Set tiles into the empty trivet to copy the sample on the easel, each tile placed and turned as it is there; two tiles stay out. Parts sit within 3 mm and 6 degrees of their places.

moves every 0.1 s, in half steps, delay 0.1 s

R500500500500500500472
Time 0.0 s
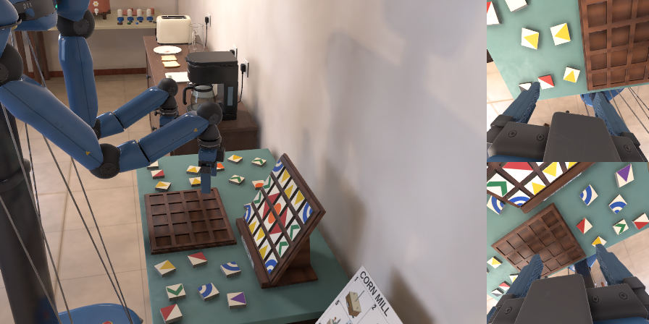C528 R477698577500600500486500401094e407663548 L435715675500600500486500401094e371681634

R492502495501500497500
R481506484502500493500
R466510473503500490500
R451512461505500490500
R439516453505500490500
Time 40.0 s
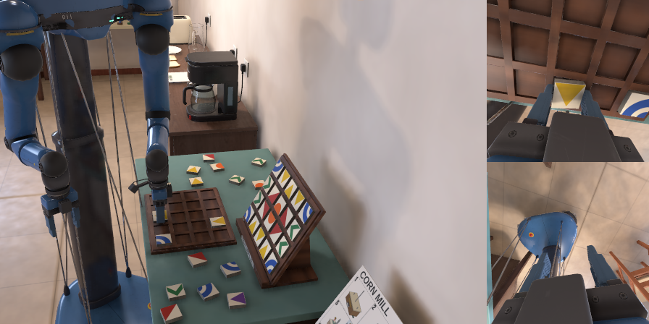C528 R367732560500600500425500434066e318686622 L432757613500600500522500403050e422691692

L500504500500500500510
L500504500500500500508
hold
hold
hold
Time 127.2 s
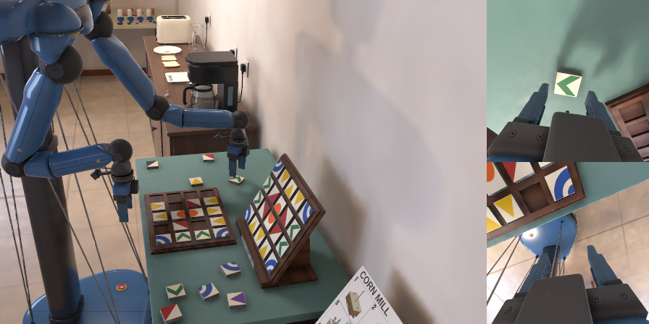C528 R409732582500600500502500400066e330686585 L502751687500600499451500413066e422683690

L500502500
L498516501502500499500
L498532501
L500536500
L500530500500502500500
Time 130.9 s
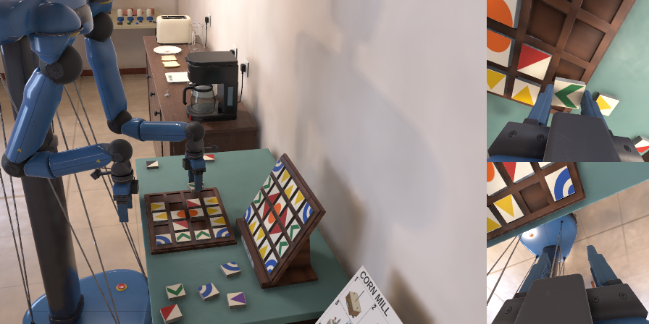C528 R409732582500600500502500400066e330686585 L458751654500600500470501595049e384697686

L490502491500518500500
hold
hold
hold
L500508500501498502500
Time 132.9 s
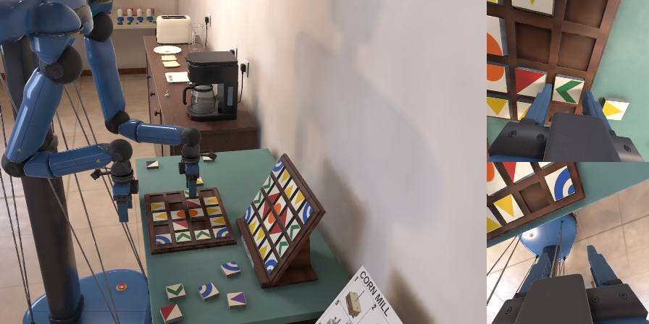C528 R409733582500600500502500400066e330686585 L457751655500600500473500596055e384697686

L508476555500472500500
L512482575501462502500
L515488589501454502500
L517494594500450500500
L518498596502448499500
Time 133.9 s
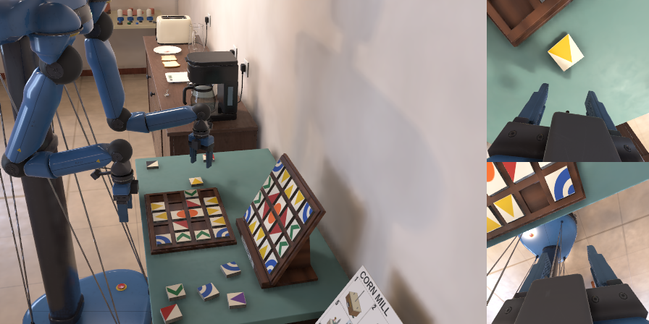C528 R409732582500600500502500400066e330686585 L465748702500600499410501543066e386697693

L519500598503448501500
L518504596500448500500
L516508590500452500500
L513510583502456499500
L511510567502466499500
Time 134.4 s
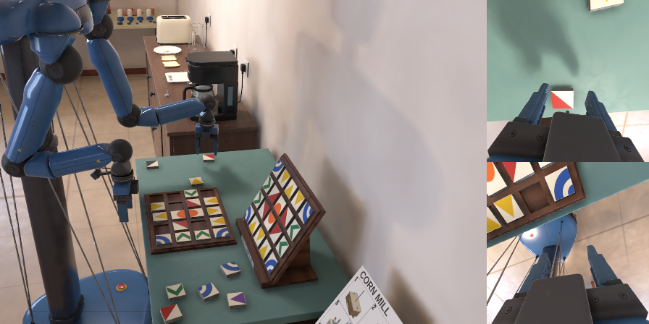C528 R409732582500600500502500400066e330686585 L469750727500600499400500497066e394695699

L507510546503476501500
L504504522502488499500
hold
hold
L500500500
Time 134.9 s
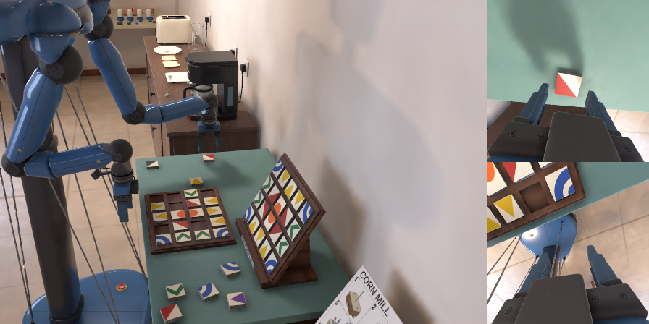C528 R409732582500600500502500400066e330686585 L470751733501600499401500486066e397694702

hold
L500508500501500502500
L498524501
L499536503
L500536500
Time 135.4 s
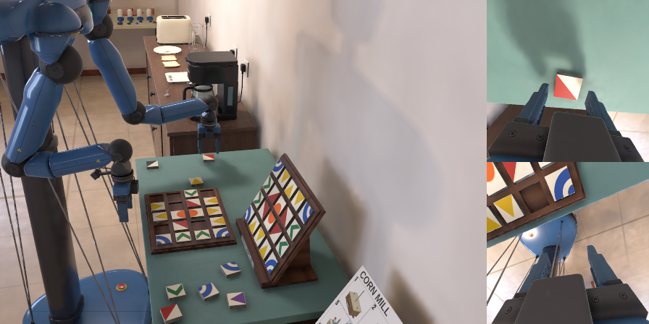C528 R409732582500600500502500400066e330686585 L470756734499600500401499486066e397694702

L500526500
L500518500
L500510500500500500478
hold
hold
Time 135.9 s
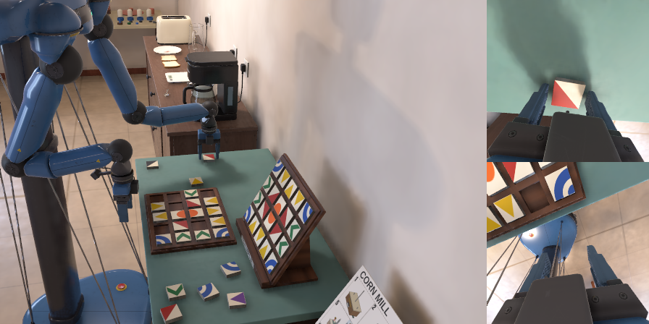C528 R409732582500600500502500400066e330686585 L470760734499600500401499486066e397693702

hold
hold
hold
L500490500
L500474500
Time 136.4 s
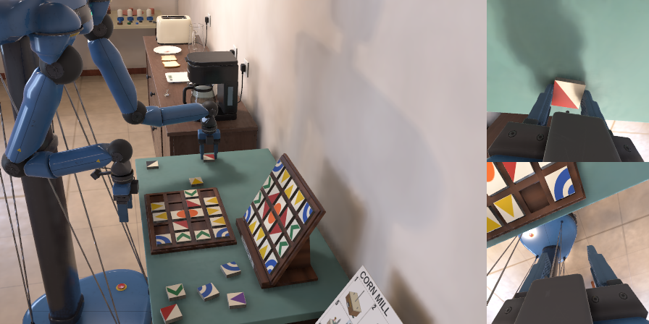C528 R409732582500600500502500400066e330686585 L470760734499600500401499486049e397694702

L498464494502502499490
L495460483500506500500
L490462463500516500500
L485466439500526500500
L480476420500534500500
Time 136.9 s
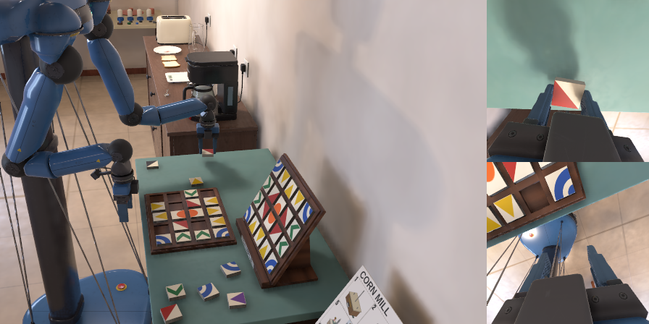C528 R409732582500600500502500400066e330686585 L468749723500600501400500502049e393695698

L475488409498538501500
L474496405498540501500
L476500404500540500500
L476500404500542500500
L476500404498542501500
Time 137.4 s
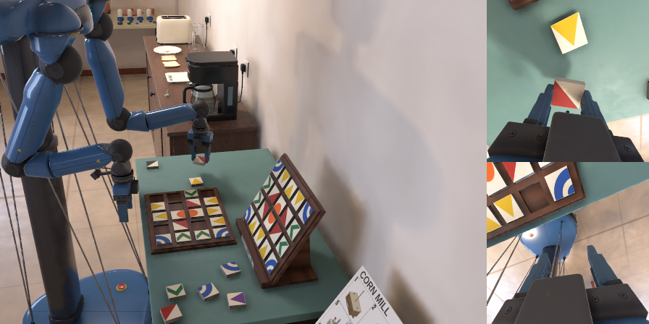C528 R409732582500600500502500400066e330686584 L461748700500600501407500536049e382697692

L476500404498540501500
L475500402498540501500
L475500402498542501500
L477500404498540501500
L477500404498540501500
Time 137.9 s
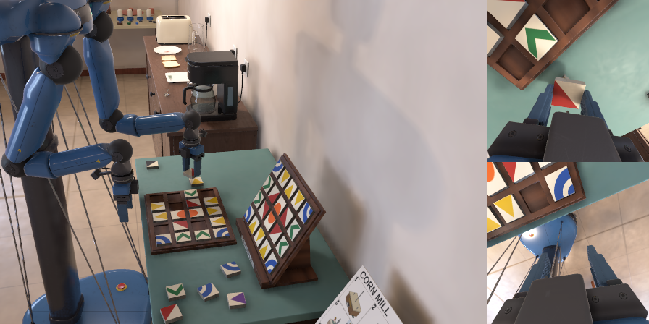C528 R409732582500600500502500400066e330686585 L454748670500600501430499572049e377698690

L477500402498542501500
L477500402498542501500
L477502404498540501500
L476506406500538500500
L479510412500538500500
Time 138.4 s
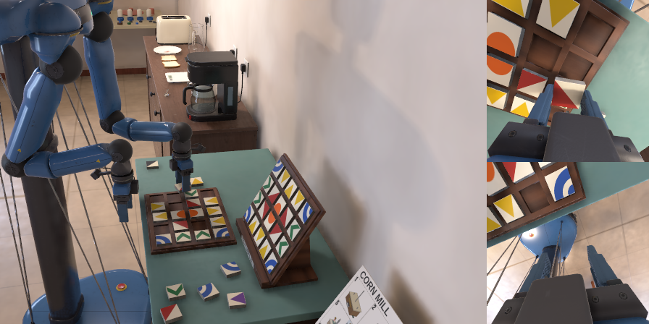C528 R409732582500600500502500400066e330686585 L448749647500600501459499591049e379697687

L484510425497532499500
L486510443498524501500
L493508464498514501500
hold
hold
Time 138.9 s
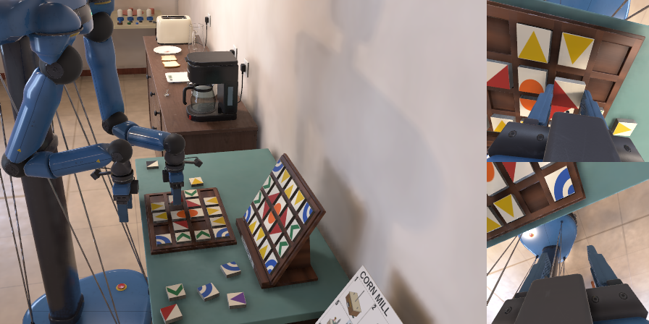C528 R409733582500600500502500400066e330686585 L444751633500600501477499597049e382697683

hold
hold
L499510498
L499518498500502500500
L500520500
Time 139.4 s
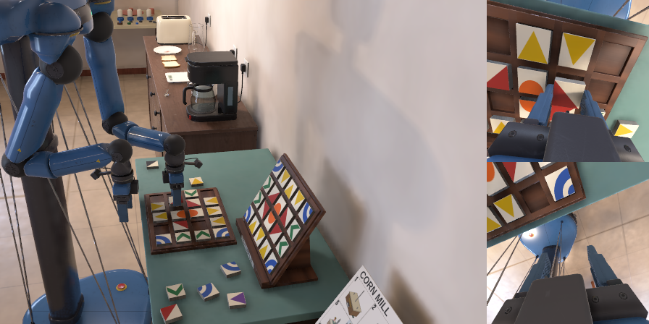C528 R409732582500600500502500400066e330686585 L444753633500600500478500598049e382697683

L500518500
L500514500
L500510500
L500506500
L500504500500500500510
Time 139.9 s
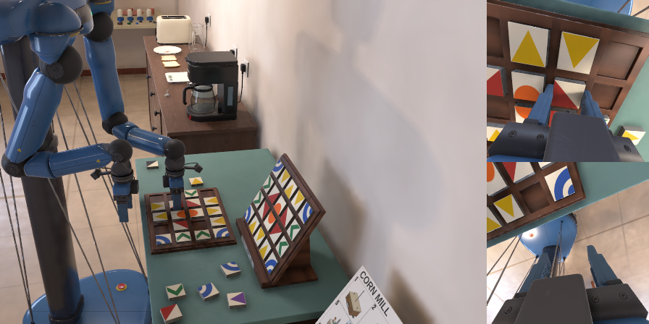C528 R409732582500600500502500400066e330686585 L445757633500600500478500598049e382697683

L500502500500500500506
hold
hold
hold
hold
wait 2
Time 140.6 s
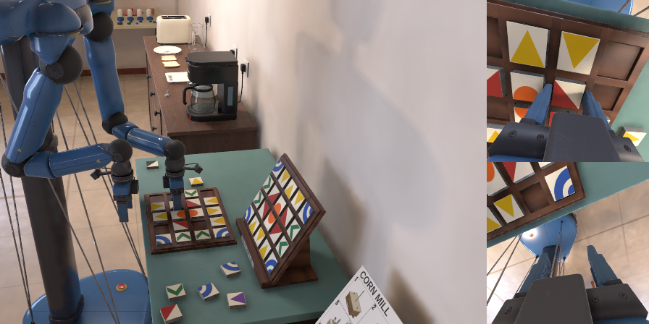C528 R409732582500600500502500400066e330686585 L445757633500600500478500598055e382697683

L500498500
L500486500
R503500497 L499472503500498500500
R516504485500498500500 L494466511500486500500
R529508469500494500500 L486466520500472500511
R546514452500492500500 L480468531500456500500
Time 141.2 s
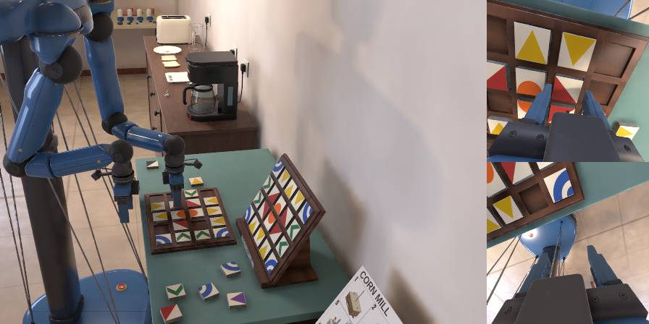C528 R412733580500600500504500400066e334688588 L444751635500600500471500596055e380697685

R558518439500490500500 L475472542500442500500
R563518430498488501500 L471478548500434500500
R565520425498488501500 L469480548501430502500
R566520421500488500500 L468484549501428502500
R563520420500488500500 L468486551500428500500
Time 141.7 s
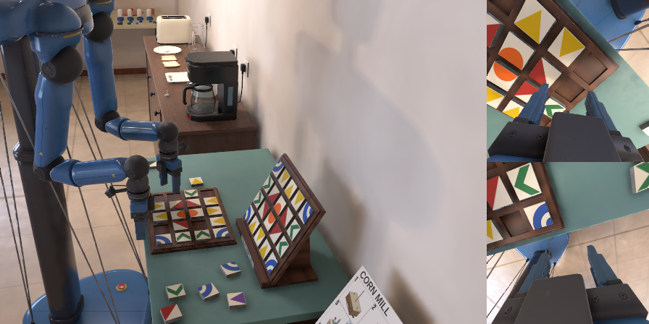C528 R428738562500600501514501401066e358696590 L436744647500600499422500563066e370698693

R561520420497488499500 L468488551502430499500
R561520418497488499500 L468488551503428501500
R562522418497488499500 L468486551501428502500
R561524420498488501500 L468486551500428500500
R556526424498490501500 L468488551500428500500
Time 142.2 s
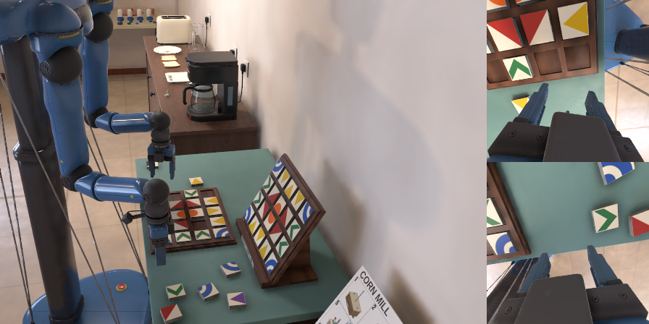C528 R445745539500600500525500403066e380697580 L427740661500600499400500499066e357696699

R550528431499490498500 L468488551500430500500
R540524448499492498500 L466488552503430501500
R527518464497496499500 L466488552503428501500
R514510482497498499500 L468486551500428500500
L468486551500430500500
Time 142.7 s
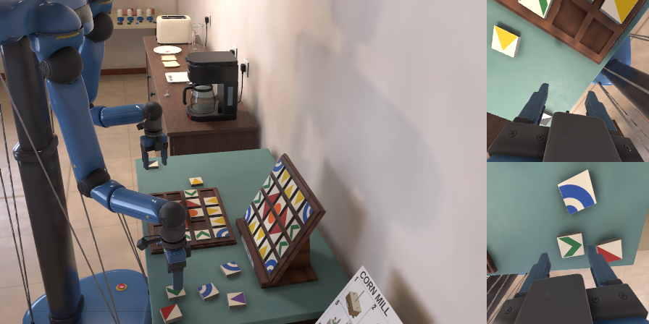C528 R456751524500600500532500405066e391695571 L419737675500600500424500435066e342692700

L466488552503430501500
R499498503500500500500 L468488549503430501500
L471488548500432500500
L474488544500438500500
L479490534502452499500
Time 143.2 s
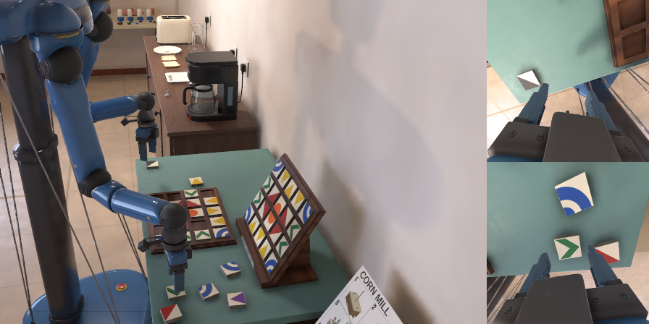C528 R456751525500600500532500405066e391695571 L409733690500600499486499401066e330688692

L483494524502466499500
R500500500 L492498512501482502500
L498498505
hold
hold
